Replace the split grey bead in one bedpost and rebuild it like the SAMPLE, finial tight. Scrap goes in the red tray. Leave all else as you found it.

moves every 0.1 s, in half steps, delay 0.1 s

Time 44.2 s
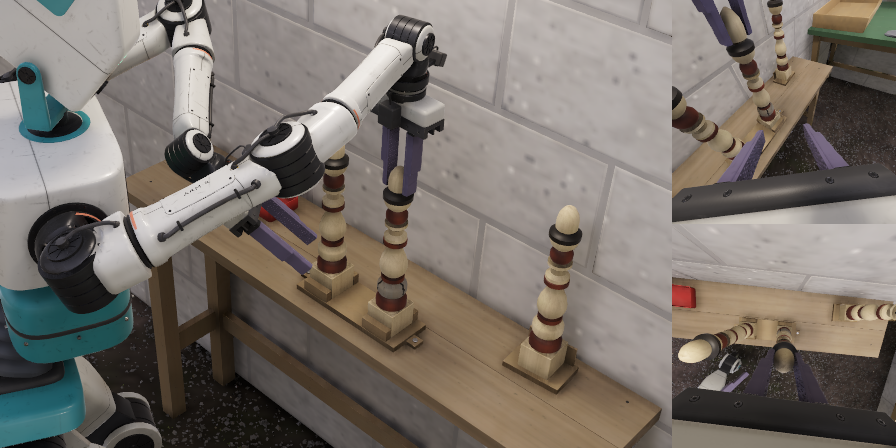C537 R531739598500600500577500436034e488689539 L495766586571570495493500400072e437694660

R500500498500380500500
R500500498500382500500
R500500498500382500500
R502500498500382500500
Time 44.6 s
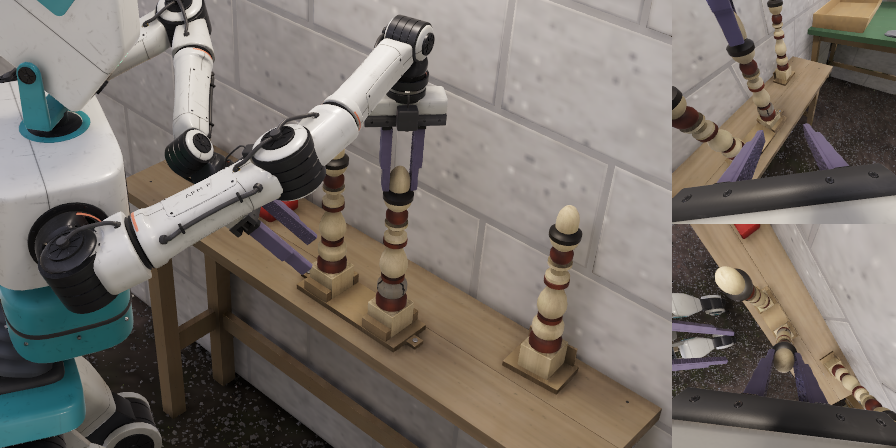C537 R531739598500600500598500520034e489690539 L495766586571570495493500400072e437694660

R502500498500382500500
R502500498500382500500
R502500498500382500500
R502500500500382500500
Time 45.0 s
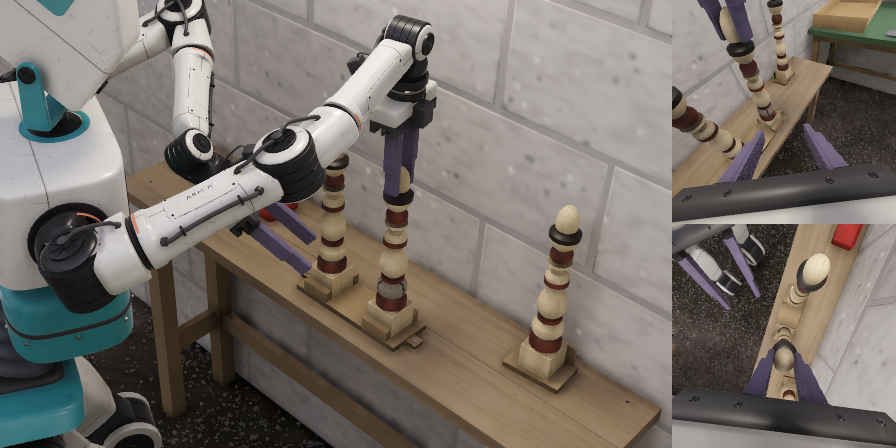C537 R531738598500600500546500589034e489691539 L495766586571570495493500400072e437694660

R502500500500382500500
R502500500500382500500
R502500500500390500510
R502500500500432500500
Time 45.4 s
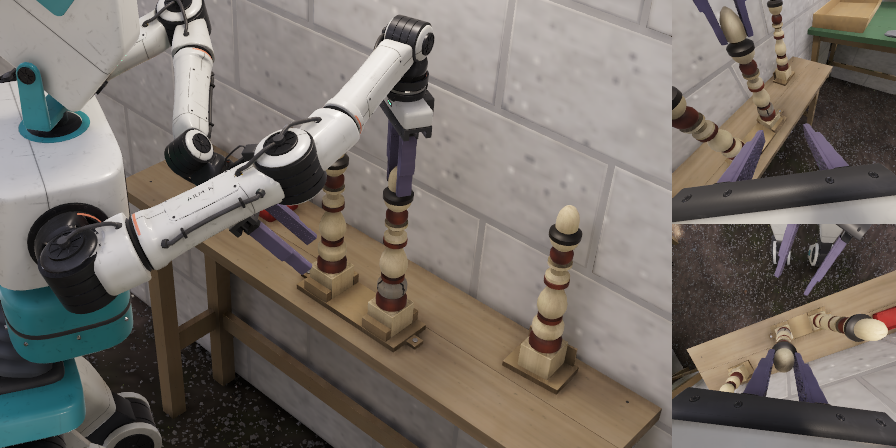C537 R531738598500600500470500595034e489691539 L495766586571570495493500400072e437694660

R502500500500476500500
hold
R498500500500508500500
R498500500500550500500
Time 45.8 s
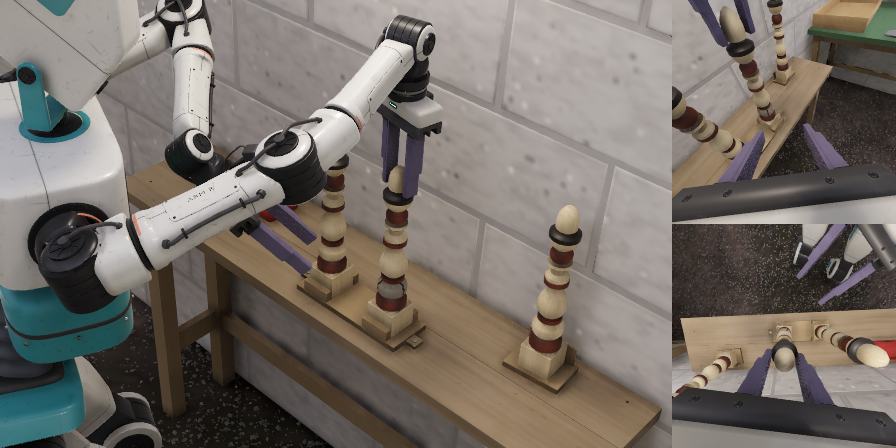C537 R531738598500600500443500582044e489692539 L495766586571570495493500400072e437694660

R500500500500594500500e496488496
R500500500500614500500
R500498500500618500500
R500500502502618500500
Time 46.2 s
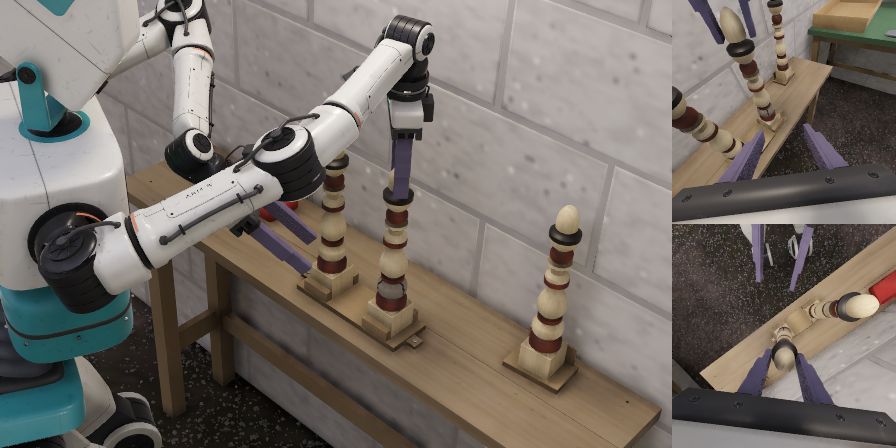C537 R531738598500600500497500600044e489690538 L495766586571570495493500400072e437694660

R500500500502618500500
R500500500500618500500
R500500500500618500500
R500500500500618500500
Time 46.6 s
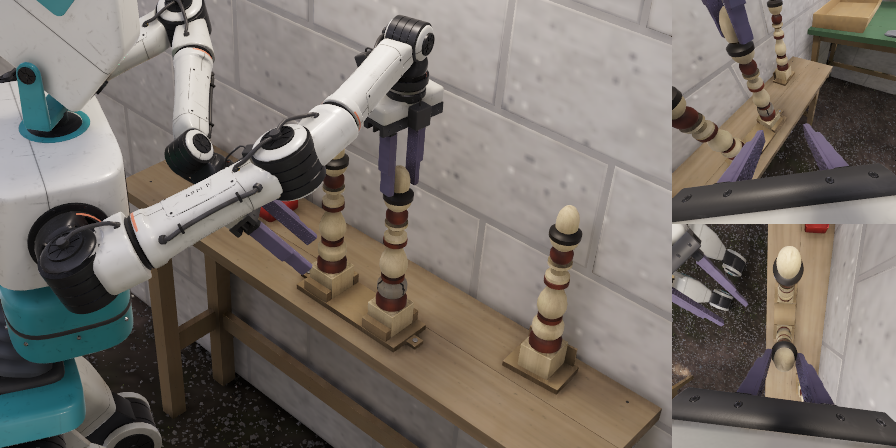C537 R531738598500600500576500565044e489689538 L495766586571570495493500400072e437694660

R502500500500618500500
R500500500500618500500
R500500500500618500500
R500500500500618500500
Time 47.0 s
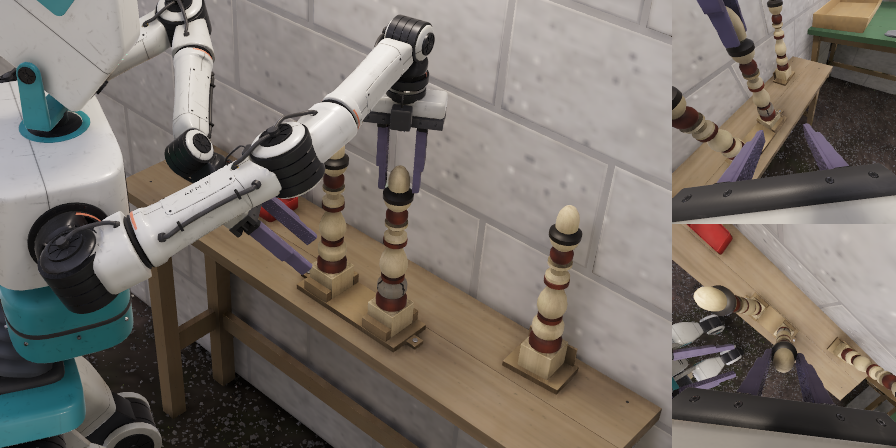C537 R531739598500600499596500471044e488689539 L495766586571570495493500400072e437694660

R500500500500618500500
R500500500500618500500
R500500500500618500500
R500500500500618500500
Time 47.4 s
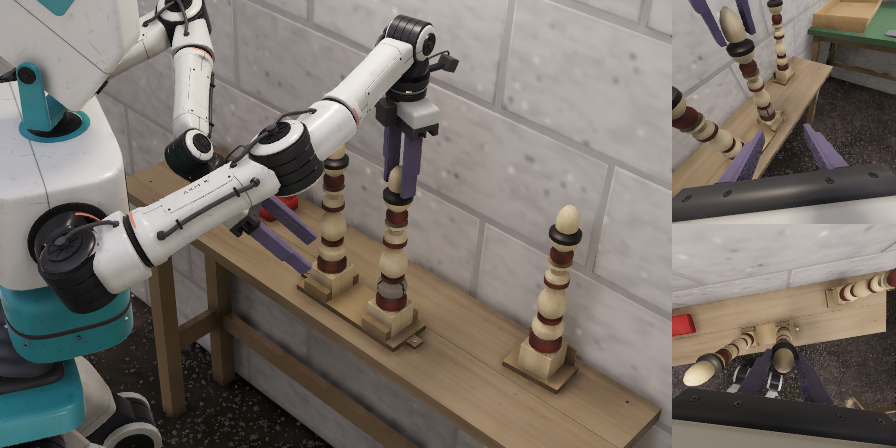C537 R531739598500600500537500407044e488688539 L495766586571570495493500400072e437694660

R500500500500618500500
R500500500500618500500
R500500500500618500500
R500500500500618500500
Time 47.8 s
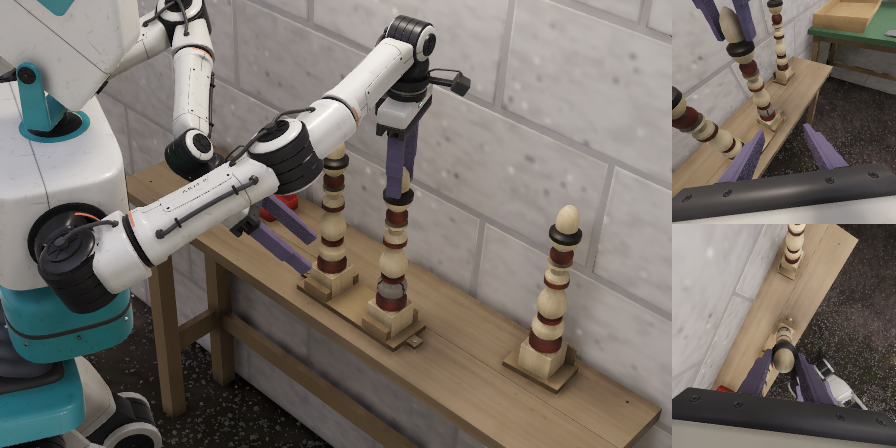C537 R531739598500600500451500413044e488687539 L495766586571570495493500400072e437694660

R500500500498620500500
R498500500498618500500e492490503
R498500500500610500479
R500498500500568500500
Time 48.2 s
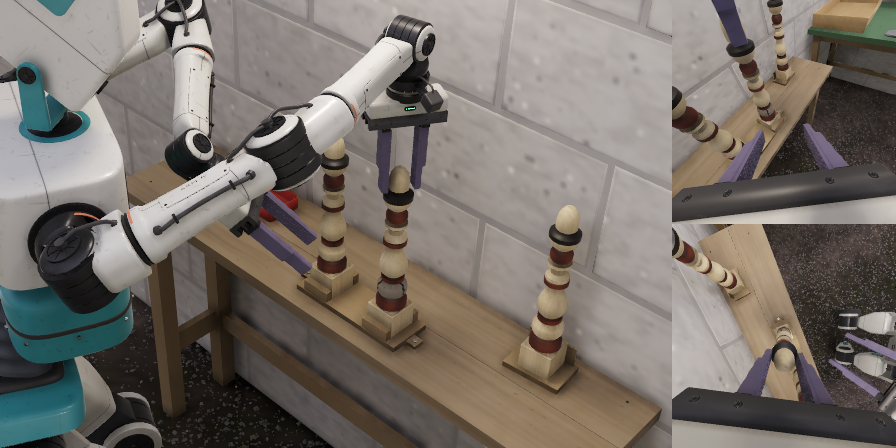C537 R531739598500600500404500473044e487686539 L495766586571570495493500400072e437694660

R502500500500524500500
hold
hold
hold
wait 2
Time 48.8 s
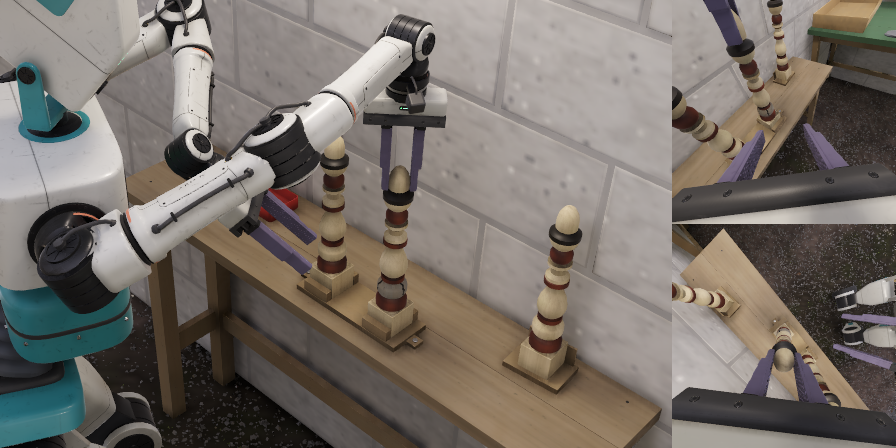C537 R531738598500600500400500504035e487685539 L495766586571570495493500400072e437694660

R500502500500450500500
R500500500500400500500
R500500500500384500500
R500500500500382500500
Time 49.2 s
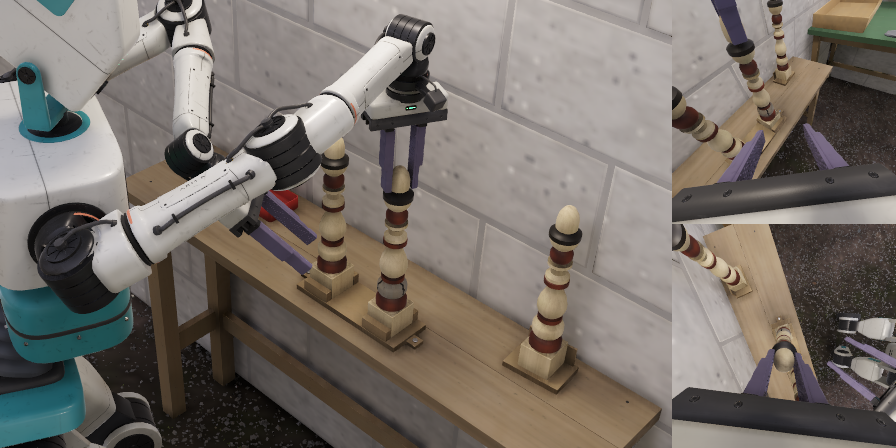C537 R531738598500600500410500457035e487686539 L495766586571570495493500400072e437694660

R500500500500382500500
R500500500500382500500
R500500500500382500500
R500500500500382500500
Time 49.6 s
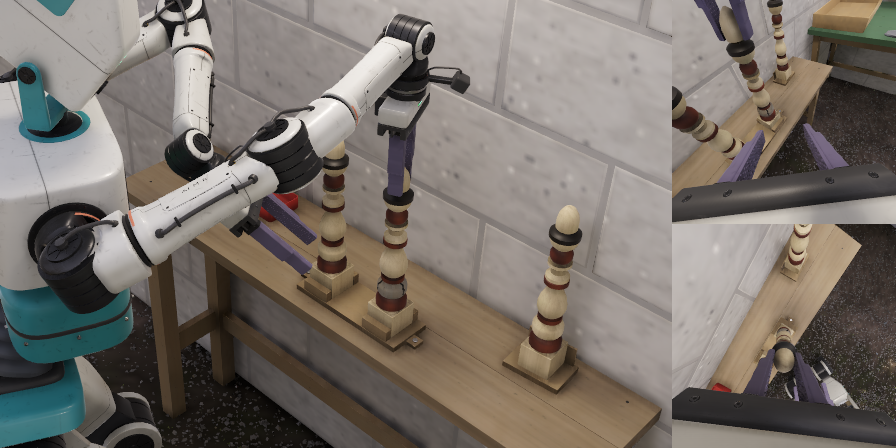C537 R531738598500600500476500403035e488687539 L495766586571570495493500400072e437694660

R500500500500382500500
R500502500500382500500
R500502498500382500500
R500502498500380500500
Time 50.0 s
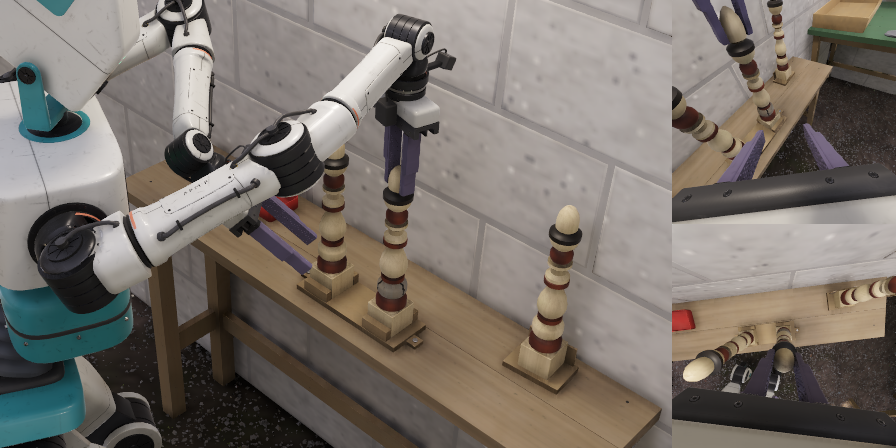C537 R531738598500600500561500421035e488688539 L495766586571570495493500400072e437694660

R500502498500380500500
R500502498500382500500
R500502498498382500500
R500500498498382500500
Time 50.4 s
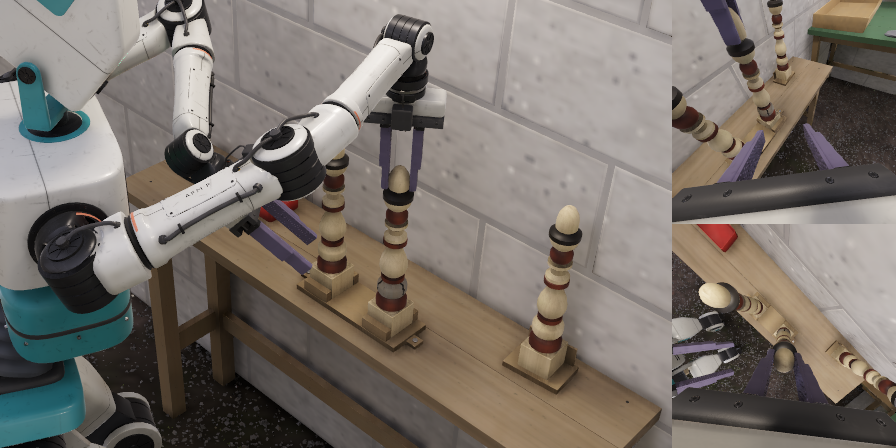C537 R531738598501600500600499498035e489689538 L495766586571570495493500400072e437694660

R502500498500382500500
R502500498500382500500
R502500498500382500500
R502500500500382500500
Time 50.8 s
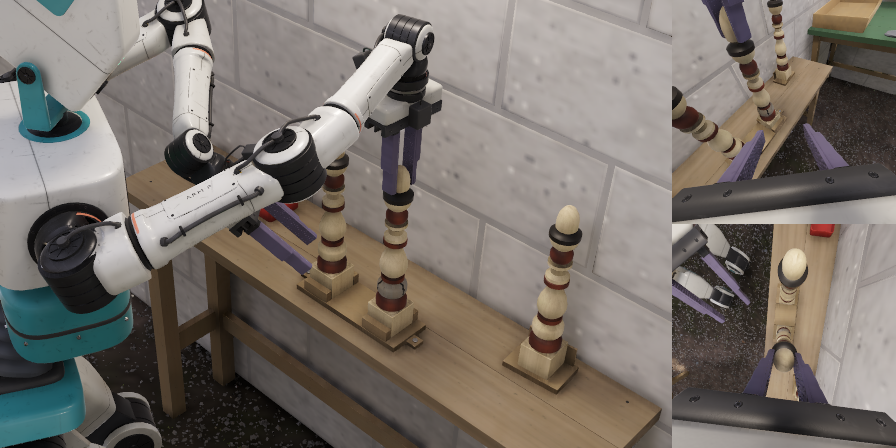C537 R531738598500600501572499569035e489690538 L495766586571570495493500400072e437694660

R502500500500382498500
R502500500500382498500
R502500500500382500500
R502500500500390500510
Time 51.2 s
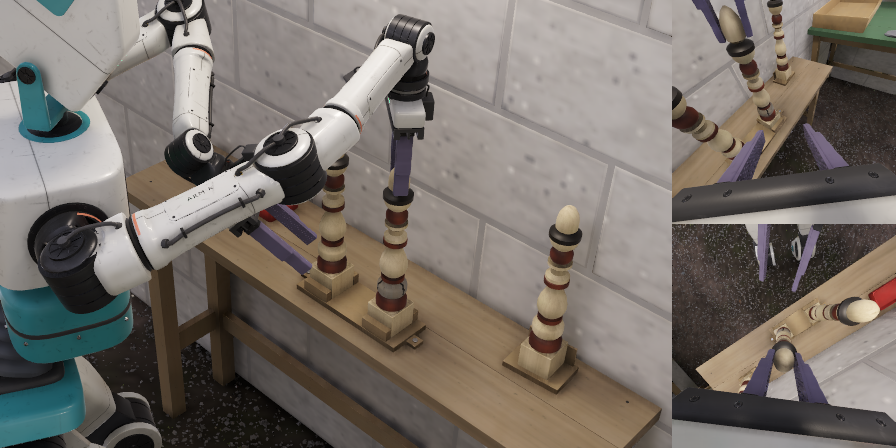C537 R531738598500600501481499598035e489691538 L495766586571570495493500400072e437694660

R502500500500432498500
R502502500500476498500
R500500500500496500500
R498500500500508500500
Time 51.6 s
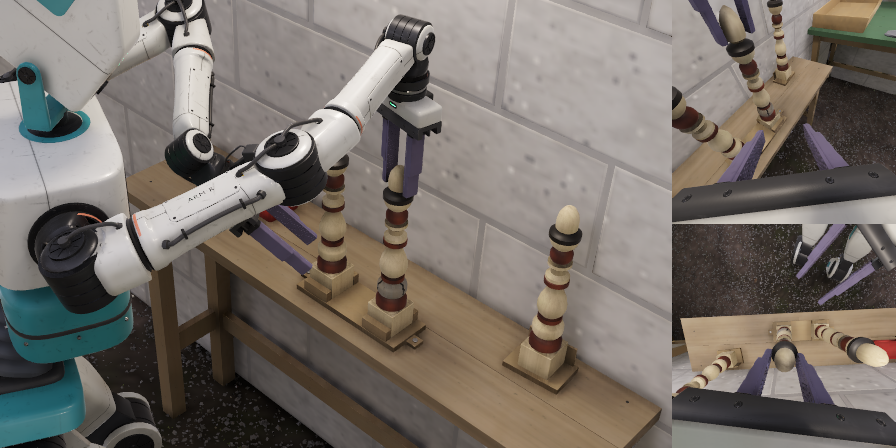C537 R532738598500600500442500582045e490691538 L495766586571570495493500400072e437694660

R498500502500546500500e498492500
R500500500500588500500
R500500500500606500500
R500500500500610500500
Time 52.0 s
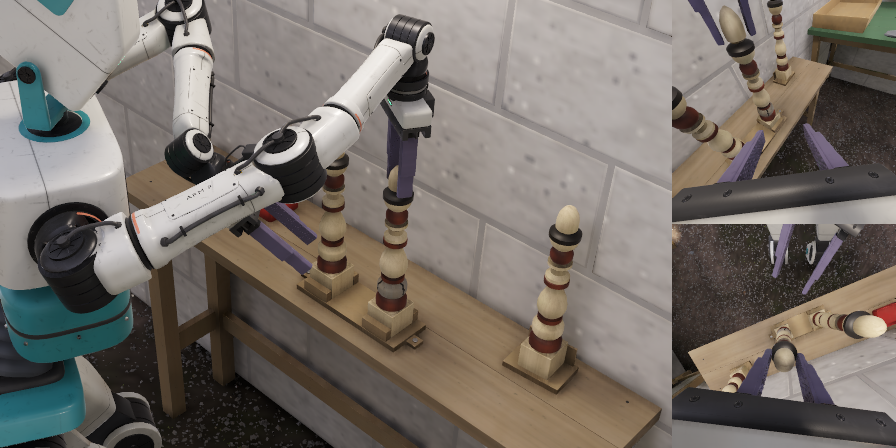C537 R531738598500600500483500599045e489690538 L495766586571570495493500400072e437694660

R500500500500610500500
R500498500500610500500
R500500500502610500500
R500500500502610500500
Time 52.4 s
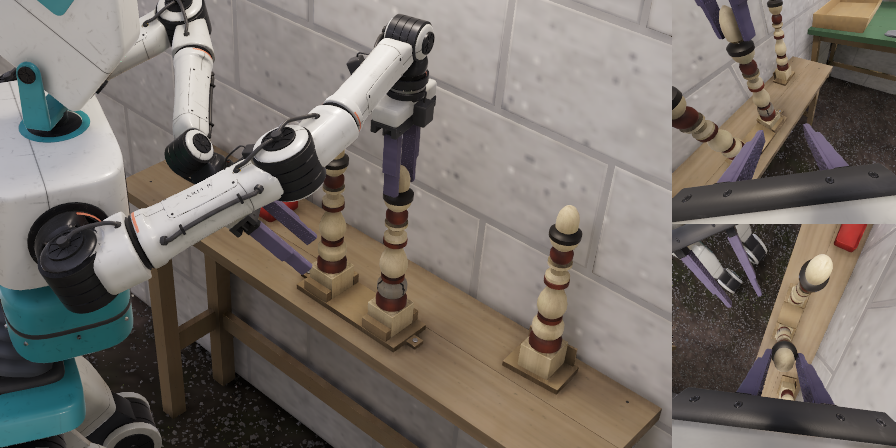C537 R531738598500600500561500579045e489690539 L495766586571570495493500400072e437694660

R502500500500610500500
R500500500500610500500
R498500500500608500500
R500500500500608500500
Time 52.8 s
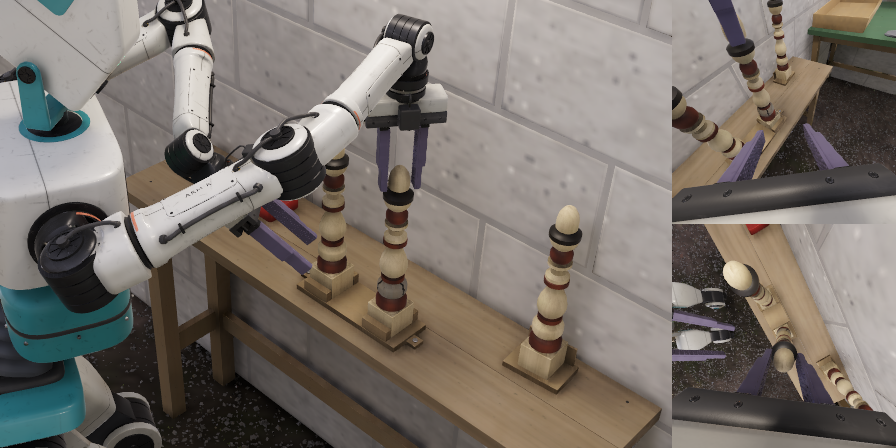C537 R531738598500600500598500518045e489689539 L495766586571570495493500400072e437694659

R500500500500610500500
R500500500500610500500
R500500500500610500500e494490503
R500500500500610500500
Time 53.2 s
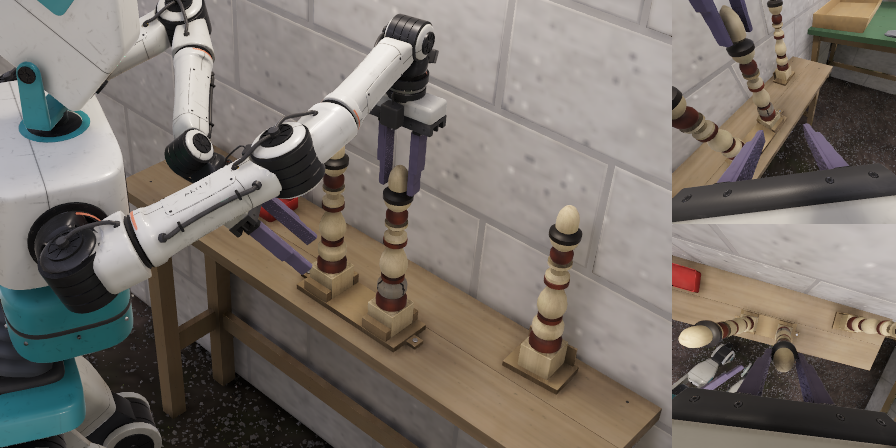C537 R531738598500600499573500432045e488689539 L495766586571570495493500400072e437694659

R500498500500610500500
R500500500500610500500
R500500500500610500500
R500500500500602500479
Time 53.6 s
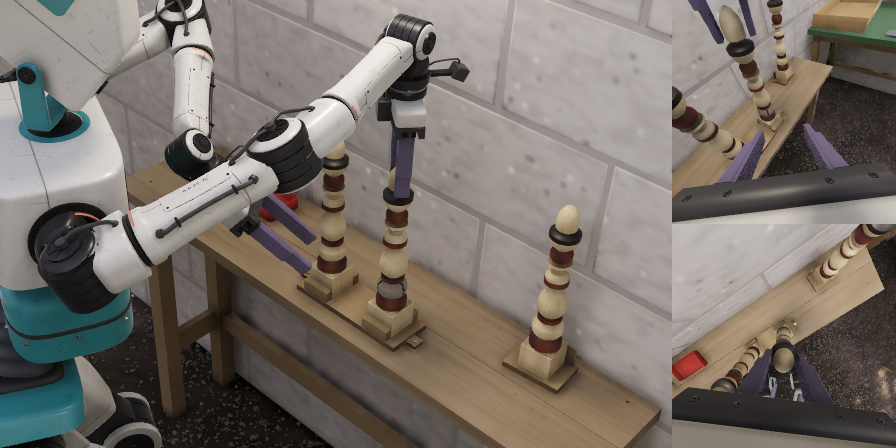C537 R531738598499600500499500400045e488687539 L495766586571570495493500400072e437694660

R500500500500564498500
hold
R500500500500502500500
hold
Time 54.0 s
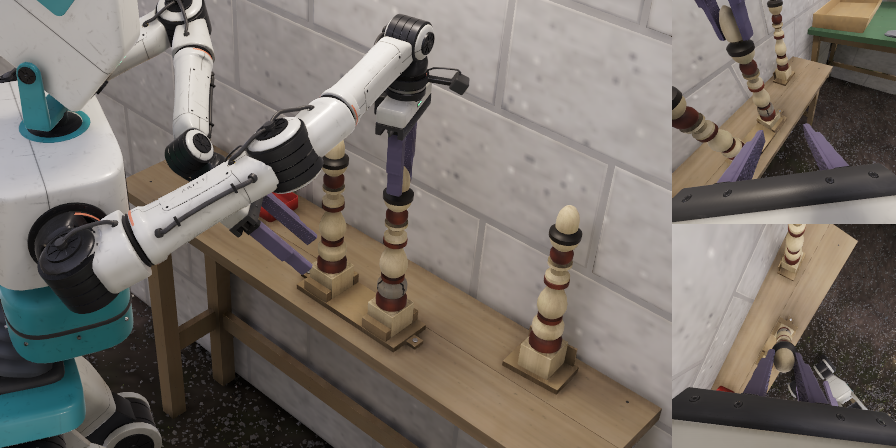C537 R531738598500600500461500408035e488687539 L495766586571570495493500400072e437694660

hold
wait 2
R500500500500454500500
R500500500500408500500
R500500500500392500500
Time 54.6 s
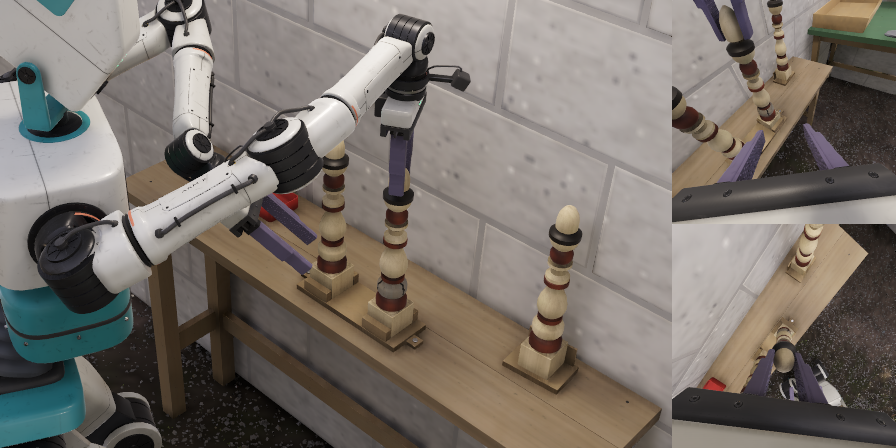C537 R531738598500600500484500401034e488687539 L495766586571570495493500400072e437694660

R500500500500390500500
R500500500500390500500
R500500498500390500500
R500500498500390500500
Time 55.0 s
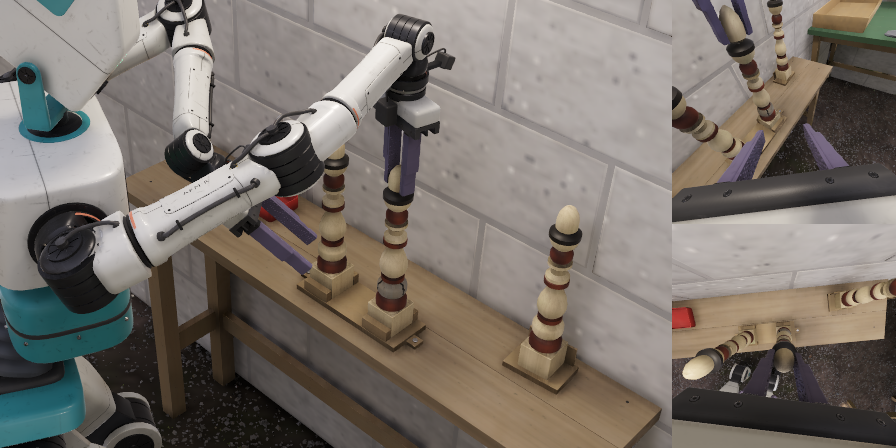C537 R531738598500600500562500421034e488688539 L495766586571570495493500400072e437694660

R500500498500390500500
R500500500500390500500
R500500500498390500500
R502500500500390500500
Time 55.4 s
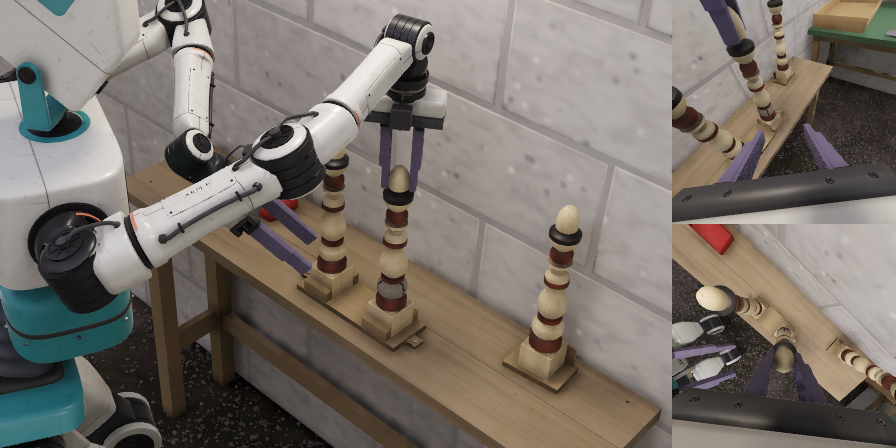C537 R531738598500600500600500493034e489689538 L495766586571570495493500400072e437694660

R502500500500390500500
R502500498500390500500
R502500500500390500500
R502498500500390500500
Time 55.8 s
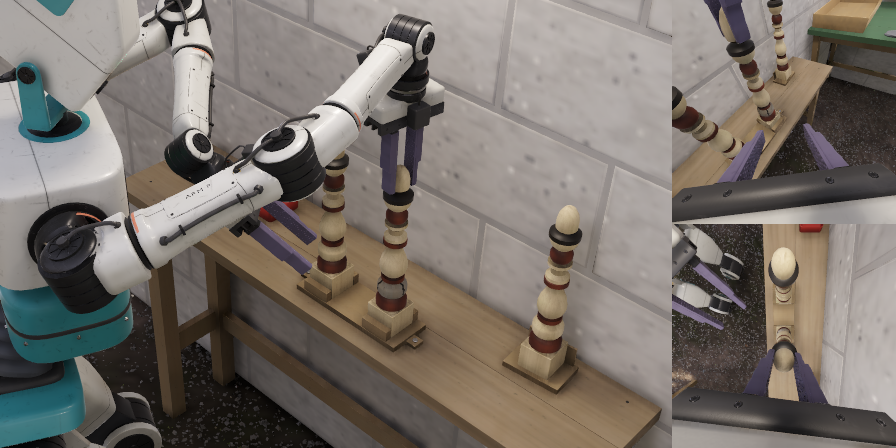C537 R531738598500600500579500561034e489690539 L495766586571570495493500400072e437694660

R502496500500390500500
R502496500500392500500
R502494500500392500500
R502492500500390500500
